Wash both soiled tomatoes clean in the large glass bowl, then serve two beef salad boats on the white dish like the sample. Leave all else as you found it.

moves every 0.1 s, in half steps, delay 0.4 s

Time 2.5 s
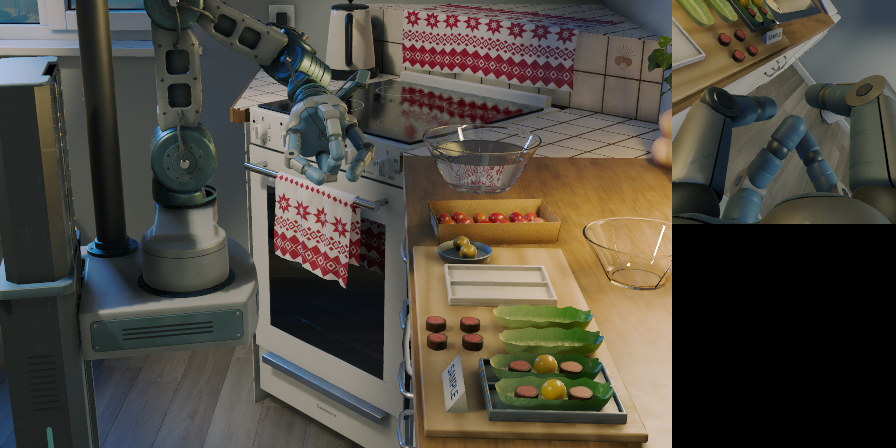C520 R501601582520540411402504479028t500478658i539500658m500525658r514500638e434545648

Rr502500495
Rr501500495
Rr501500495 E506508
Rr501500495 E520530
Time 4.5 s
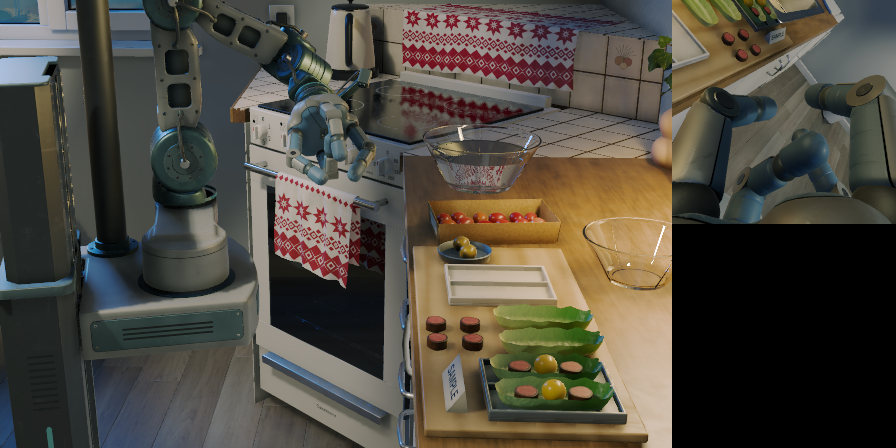C520 R503601584523544413403502476028t500478658i539500658m500525658r524500600e433545647

R537506547527478516500
R536506545526478514500
R534506545524478515500
R535506547525480517500
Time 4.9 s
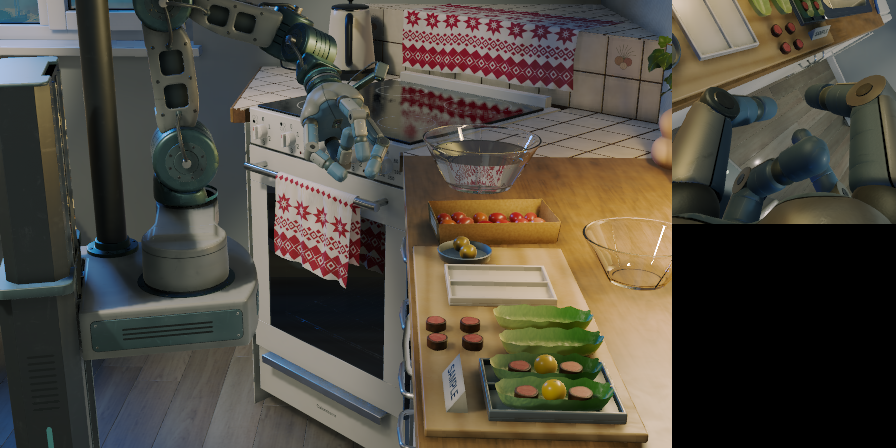C520 R510603595529562427408496461028t500478658i539500658m500525658r523500598e430545647

R537506547527480516500
R536506545526478514500
R536506545526478514500
R536508545527478516500
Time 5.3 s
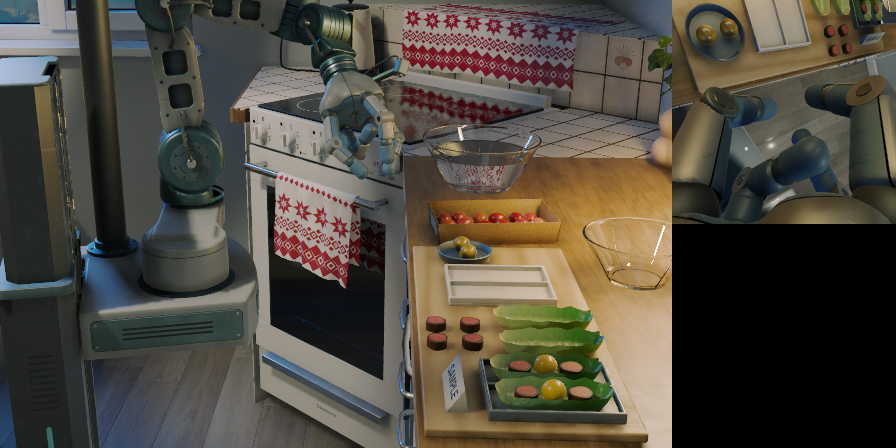C520 R518605606531577444416494446028t500478658i539500658m500525658r523500598e432545647

R536508545527478516500
R536508543524480515500
R526506533518484511500
R514504516510492505500
